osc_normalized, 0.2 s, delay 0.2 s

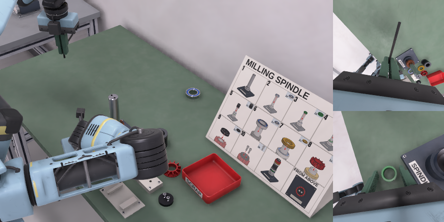R 419 55 16, 17 62 -77, 97 -26 0, 58. L 496 216 272, 1 0 -100, 66 -75 1, 4. Base. Camera -7 -895 1006, 49 59 -64, 77 -64 1

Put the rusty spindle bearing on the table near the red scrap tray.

[0.009, -0.016, 0.192, 0.000, 0.000, 0.000, -0.05, 0.000, 0.000, 0.000, 0.000, 0.000, 0.000, 1.00, 0.000, 0.000, 0.000]
